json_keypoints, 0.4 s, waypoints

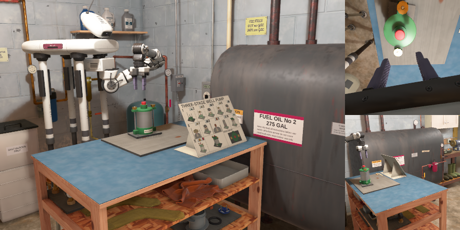R 520 -210 304, -1 -4 -100, 92 -39 1, 54. Base. Camera 1122 -1962 542, -22 95 -21, 97 22 -1
{"arm": {"points": [521.1, -205.5, 423.8, 486.5, -195.8, 303.5, 554.3, -224.4, 304.2]}, "base": [0.0, 0.0, 0.000]}

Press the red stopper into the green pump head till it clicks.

{"done": true}
